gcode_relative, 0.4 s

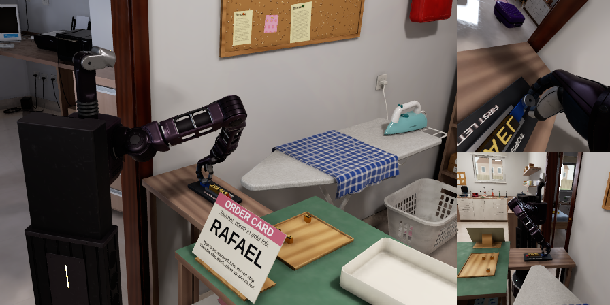R 401 -292 893, 0 -1 -100, 43 90 -1, 20, tips 12 23 104, 20 56 105, 6 55 105, -8 35 48, -18 34 43. Base. Camera -1348 -766 1805, 89 20 -40, 23 -97 3

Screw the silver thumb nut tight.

G91 G1 X0.0 Y0.2 Z0.3 A0.1 B0.3 C-47.5 S5.5
M100 (thumb) -0.3 -1.2 0.5
M100 (index) 0.1 1.2 0.9
M100 (middle) -0.8 1.2 0.9
M100 (ring) 0.1 1.0 -1.0
